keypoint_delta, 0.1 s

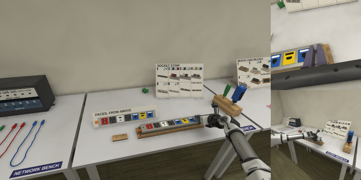R 407 576 598, -17 57 80, 98 1 20, 8. Base. Camera 646, 0 53 85, 100 0 0

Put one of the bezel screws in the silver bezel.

R500503500508500502492500498 B500500500
